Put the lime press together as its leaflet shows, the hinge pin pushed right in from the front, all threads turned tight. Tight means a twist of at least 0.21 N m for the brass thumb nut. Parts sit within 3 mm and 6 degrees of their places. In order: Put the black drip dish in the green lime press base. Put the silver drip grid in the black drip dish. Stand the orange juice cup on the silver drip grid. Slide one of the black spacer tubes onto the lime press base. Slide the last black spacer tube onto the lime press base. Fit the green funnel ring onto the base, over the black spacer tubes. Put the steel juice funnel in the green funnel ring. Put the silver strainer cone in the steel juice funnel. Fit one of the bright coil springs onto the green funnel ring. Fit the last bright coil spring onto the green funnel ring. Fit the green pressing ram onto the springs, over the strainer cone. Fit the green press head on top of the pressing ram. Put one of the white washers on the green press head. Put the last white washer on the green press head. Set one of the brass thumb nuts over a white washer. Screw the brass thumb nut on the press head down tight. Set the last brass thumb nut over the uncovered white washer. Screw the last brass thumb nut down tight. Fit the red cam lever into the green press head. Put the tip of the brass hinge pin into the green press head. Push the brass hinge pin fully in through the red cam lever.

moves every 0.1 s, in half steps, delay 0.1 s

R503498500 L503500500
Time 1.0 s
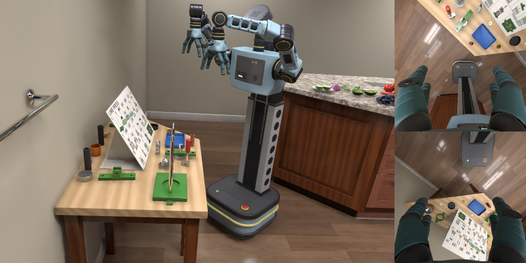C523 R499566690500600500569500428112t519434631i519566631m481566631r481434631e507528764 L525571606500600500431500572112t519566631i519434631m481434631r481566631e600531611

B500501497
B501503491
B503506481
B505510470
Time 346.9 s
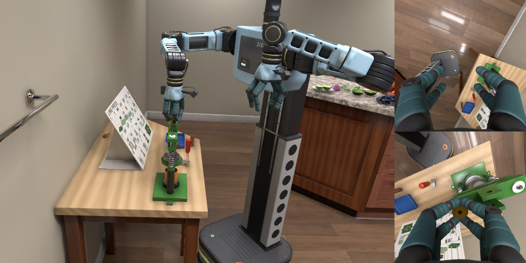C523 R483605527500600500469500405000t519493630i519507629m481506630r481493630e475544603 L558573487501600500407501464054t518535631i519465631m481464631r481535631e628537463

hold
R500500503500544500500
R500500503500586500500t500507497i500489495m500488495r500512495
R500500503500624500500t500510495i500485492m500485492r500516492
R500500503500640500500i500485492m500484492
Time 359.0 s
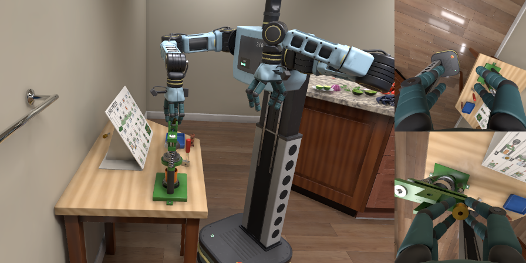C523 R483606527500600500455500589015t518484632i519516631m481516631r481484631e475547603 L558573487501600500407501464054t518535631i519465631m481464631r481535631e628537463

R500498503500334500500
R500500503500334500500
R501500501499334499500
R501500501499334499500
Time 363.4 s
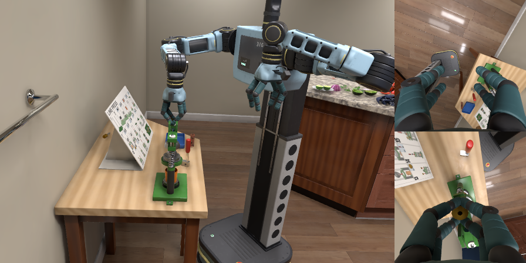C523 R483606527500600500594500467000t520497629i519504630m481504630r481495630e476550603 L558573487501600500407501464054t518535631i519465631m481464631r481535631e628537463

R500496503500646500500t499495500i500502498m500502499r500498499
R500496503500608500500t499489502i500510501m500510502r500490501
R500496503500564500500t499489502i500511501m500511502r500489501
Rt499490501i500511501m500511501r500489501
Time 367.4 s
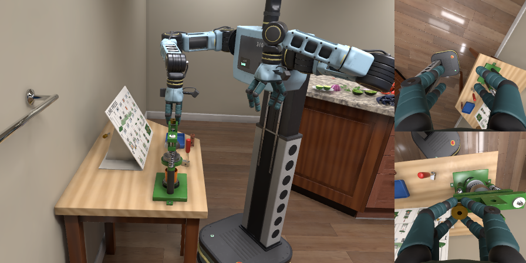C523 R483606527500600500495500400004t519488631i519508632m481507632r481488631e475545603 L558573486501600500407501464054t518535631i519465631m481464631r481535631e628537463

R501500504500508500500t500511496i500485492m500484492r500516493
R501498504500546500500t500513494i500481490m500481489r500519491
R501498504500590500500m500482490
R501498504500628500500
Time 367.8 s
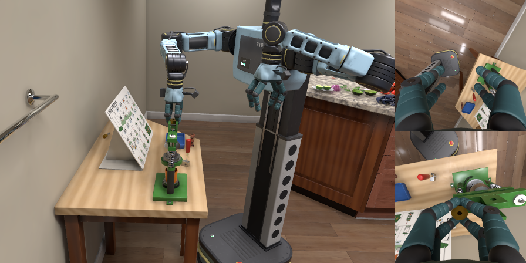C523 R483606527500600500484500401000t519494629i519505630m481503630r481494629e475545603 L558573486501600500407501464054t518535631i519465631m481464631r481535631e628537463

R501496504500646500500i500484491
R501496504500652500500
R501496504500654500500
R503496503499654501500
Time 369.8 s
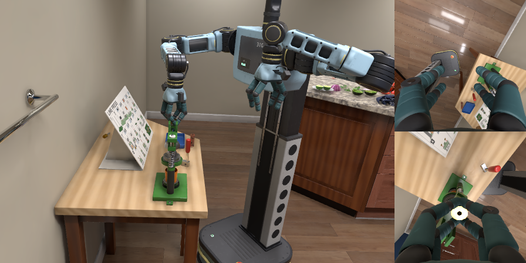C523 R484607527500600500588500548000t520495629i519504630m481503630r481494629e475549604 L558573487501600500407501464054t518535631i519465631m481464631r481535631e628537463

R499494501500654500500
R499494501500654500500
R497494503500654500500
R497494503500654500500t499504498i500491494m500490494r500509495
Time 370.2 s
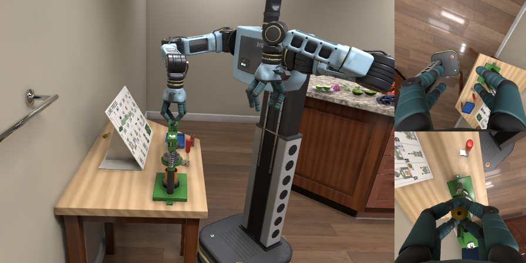C523 R484607527500600500595500468000t520495629i519504630m481503630r481494629e476550604 L558573487501600500407501464054t518535631i519465631m481464631r481535631e627537463

R498494504500648500500t499496501i500502499m500503499r500498500
R498494504500608500500t499491502i500510501m500511501r500491501
R498496504500564500500t499490502i500511501m500512501r500490501
Rt499492502i500511502m500511501r500491502
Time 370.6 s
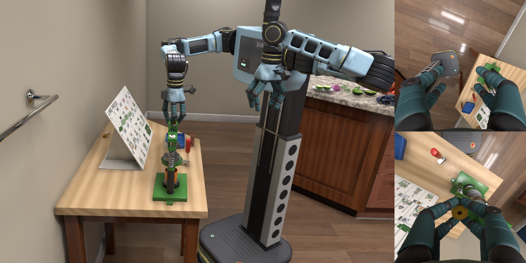C523 R483606527500600500550500413005t519489630i519509630m481509630r481490630e476552604 L558573487501600500407501464054t518535631i519465631m481464631r481535631e627537463

Rt500497501i500508501m500506501r500494501
R501500501i500503500m500501500r500499500
Rt500501500i500499500r500501500
hold
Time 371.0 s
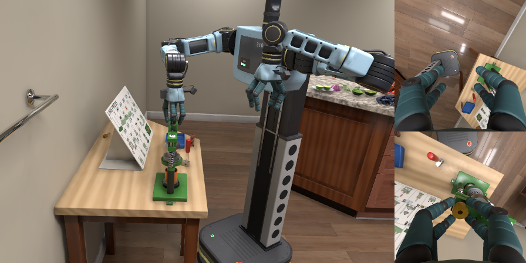C523 R483606527500600500543500410018t519484631i519518631m481516631r481484631e476552604 L558573487501600500407501464054t518535631i519465631m481464631r481535631e628537463

R500498503500492500500i500498500
R500498503500450500500
R500498503500402500500
R501500504500364500500
R501500504500344500500
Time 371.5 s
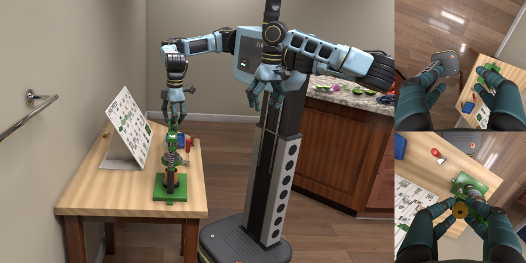C523 R483606527500600500560500420015t518484631i519516631m481516631r481484631e476551603 L558573487501600500407501464054t518535631i519465631m481464631r481535631e628537463

R503500503500338500500
R501498501500336500500
R501498501500334500500
R500498503500334500500
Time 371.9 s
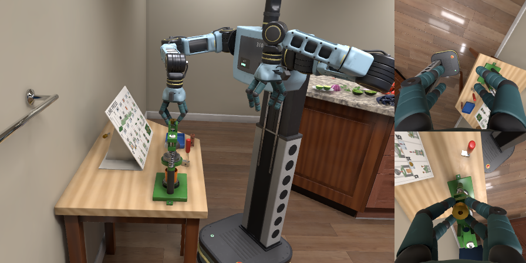C523 R483606527500600500600500492015t518484631i519516631m481515631r481485631e476550603 L558573487501600500407501464054t518535631i519465631m481464631r481535631e628537463

R501500504500334500500
R501500504500334500500
R501500504499334499500
R501498501499334499500
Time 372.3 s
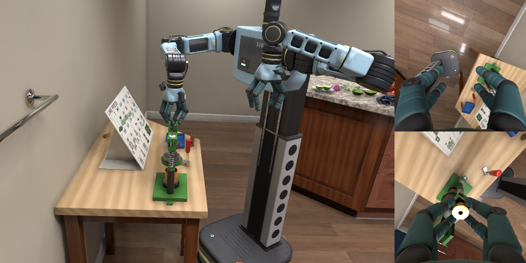C523 R483606527500600501569500572015t518484631i519516631m481515631r481485631e476549603 L558573487501600500407501464054t518535631i519465631m481464631r481535631e628537463

R501498501499334499500
R500498503499336501500
R500500503499336501500
R500500503500336500500
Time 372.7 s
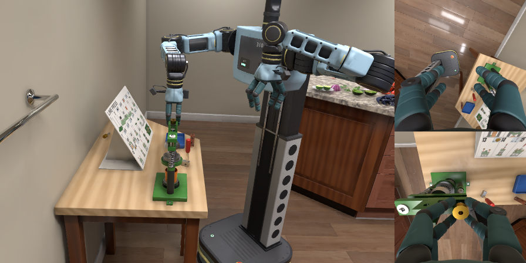C523 R483606527500600500487500599015t518484631i519516631m481515631r481485631e475547603 L558573487501600500407501464054t518535631i519465631m481464631r481535631e628537463

R500500503500334500500
R500498503500334500500
R501498504499334499500
R501498504499334499500
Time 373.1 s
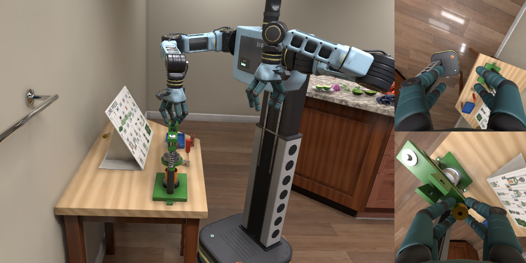C523 R483606527500600500415500553015t518485631i519516631m481515631r481485631e475546603 L558573487501600500407501464054t518535631i519465631m481464631r481535631e628537463

R501500504500334500500
R500500503500334500500
R500500503500334500500
R501500501500334500500t500505500i500495500m500496500r500504500
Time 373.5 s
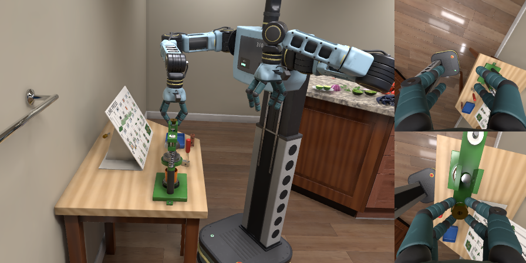C523 R483606527500600500406500467015t518485631i519516631m481515631r481485631e475546603 L558573487501600500407501464054t518535631i519465631m481464631r481535631e628537463

R501498501500334500500
R500498503500342500500t500506500i500495500m500496500r500505500
R500498503500384500500t500499500i500495500m500496500r500505500
Ri500499500m500496500r500500499
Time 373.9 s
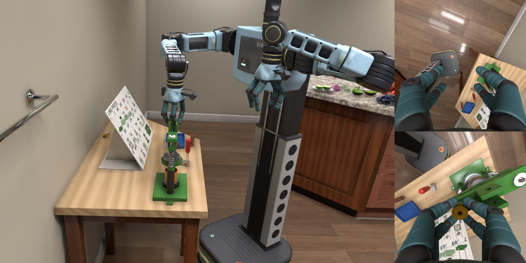C523 R483606527500600500466500406006t519489631i519512631m481512631r481487631e475545603 L558573487501600500407501464054t518535631i519465631m481464631r481535631e628537463

R500500503500472500500i500501500m500496501r500498500
Rm500496500
Rm500495500
Rt500505498i500492497m500494497r500507498
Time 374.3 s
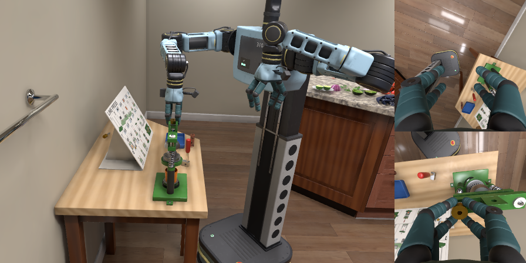C523 R483606527500600500495500400008t519488631i519511631m481508631r481488631e475545603 L558573487501600500407501464054t518535631i519465631m481464631r481535631e628537463

R501498504500508500500t500511496i500484493m500487493r500515494
R501498504500546500500t500514494i500480490m500482489r500519490
R501498504500590500500t500515493i500477488m500479487r500522488
R501498504500628500500t499515491i500475484m500476484r500524485
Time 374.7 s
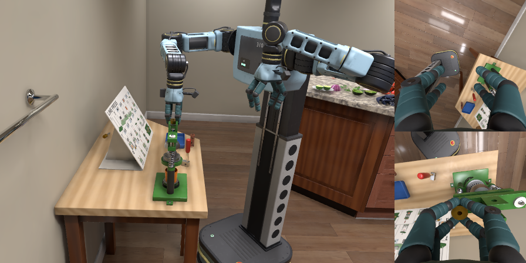C523 R483607527500600500490500401000t519493629i519506629m481504629r481493629e475545603 L558573487501600500407501464054t518535631i519465631m481464631r481535631e628537463

R501496504500646500500t499516490i500473481m500473481r500527482
R501496504499652501500t499518489i500470478m500471478r500530479
R503496503499652501500t499520487i500467474m500469474r500532475e500494500
R504494504499652501500t498520486i500467472m500468472r500533473
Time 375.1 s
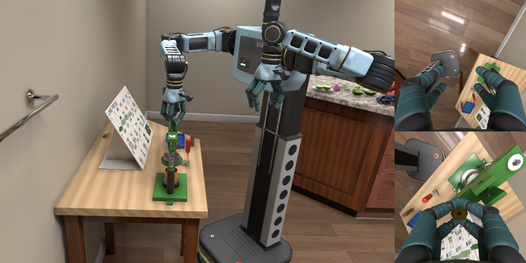C523 R483607527500600500427500432000t520497627i519503629m481501628r481496628e475546603 L558573487501600500407501464054t518535631i519465631m481464631r481535631e628537463

R503496503500654500500t498520487
R504496502500654500500i500465471r500534472
R504496502500654500500
R503496500499654501500
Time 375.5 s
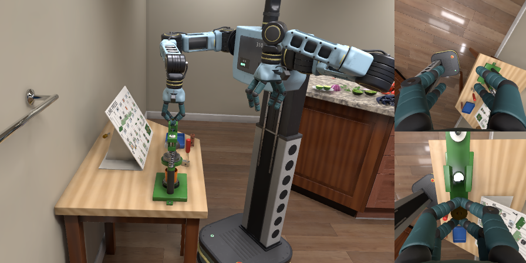C523 R483607527500600500400500507000t521497627i519504629m481500628r481495629e475545603 L558573487501600500407501464054t518535631i519465631m481464631r481535631e628537463

R503496500499654501500
R503496500499654501500
R501496499500654500500
R501496499500654500500
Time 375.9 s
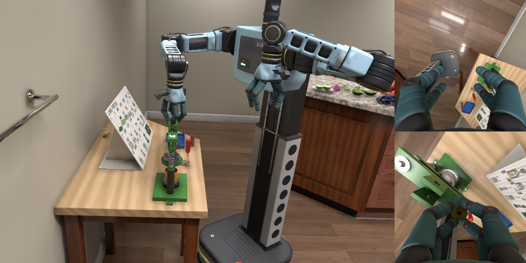C523 R483607528500600500437500578000t521498627i519504630m481500628r481495629e475546603 L558573487501600500407501464054t518535631i519465631m481464631r481535631e628537463

R500496500500654500500i500464469
R500496500499654501500
R499496499499654501500
R499496499499654501500i500463469
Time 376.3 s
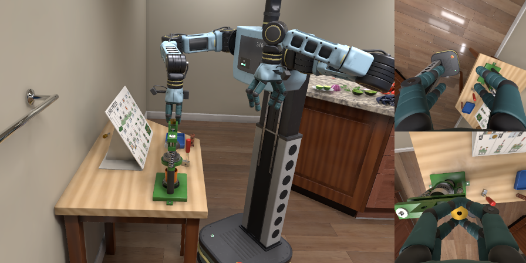C523 R483607527500600500515500599000t521499627i519505630m481500628r481495629e475547603 L558573487501600500407501464054t518535631i519465631m481464631r481535631e628537463

R497496500500654500500
R499496501500654500500m500468472
R499496501500654500500
R499496501499654501500
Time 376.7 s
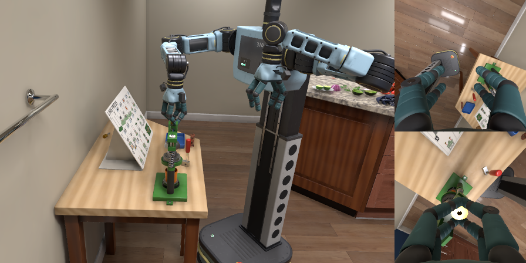C523 R484607527500600500583500556000t521499626i519505630m481500628r481495629e476548603 L558573487501600500407501464054t518535631i519465631m481464631r481535631e628537463

R497496503499654501500
R497496503499656501500
R500496503500656500500m500465470
R500496503500656500500i500462468m500463469
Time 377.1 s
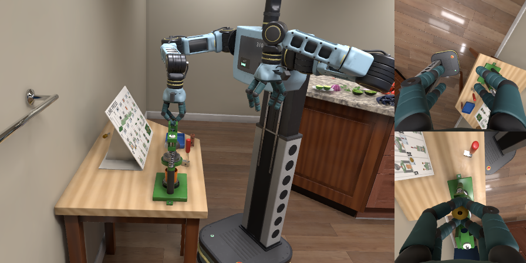C523 R483607527500600500598500478000t521498626i519506631m481505630r481498628e476550603 L558573487501600500407501464054t518535631i519465631m481464631r481535631e628537463

R498498504500648500500r500531474
R498498504500610500500m500461468r500530475
R498500507500458500500m500460466r500527477
Rm500458465r500526478
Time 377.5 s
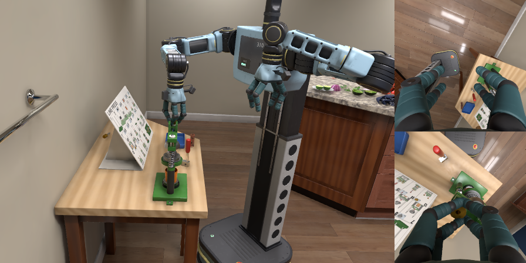C523 R484606526500600500555500416000t520500626i519505631m481508632r481502626e476551603 L558573486501600500407501464054t518535631i519465631m481464631r481535631e628537462

Rt498517489
hold
Ri500461467
R500500503500506500500
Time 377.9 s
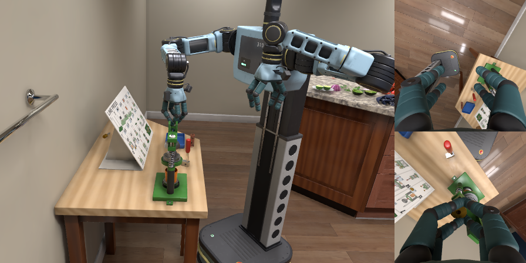C523 R484606527500600500578500438000t520501625i519507631m481508632r481501626e476551603 L558573487501600500407501464054t518535631i519465631m481464631r481535631e627537462

hold
hold
hold
R500500503
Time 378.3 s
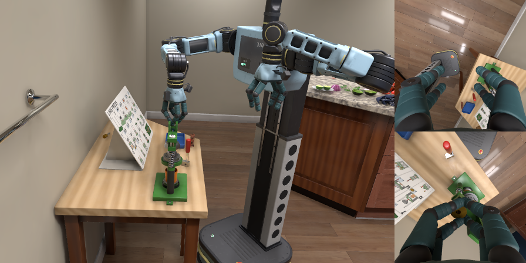C523 R484606527500600500577500436000t520501625i519507632m481508632r481501626e476551603 L558573487501600500407501464054t518535631i519465631m481464631r481535631e627537462

hold
Rt498515490i500461467m500459466
Rt498515489i500462467m500460466r500526477
R500500503500500500500t498514489r500525477
Ri500463467m500461466
Rt499513490i500464468m500462467r500524478
Rt499513490i500465469m500463468r500524478
Rt499512490i500466470m500465468r500523478
Rt499505494i500474479m500473478r500515486
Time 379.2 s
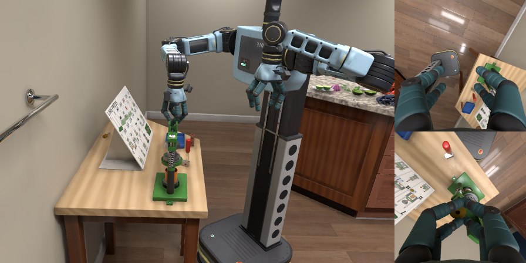C523 R484606526500600500576500435000t520500624i519506630m481507631r481500624e476551603 L558573487501600500407501464054t518535631i519465631m481464631r481535631e627537463

Rt500491502i500495495m500494494r500497499
R498496504t500480506i500514503m500513503r500481506
Rt500480506i500518504m500517504r500478506
Rt499479506i500518505m500518504r500479506
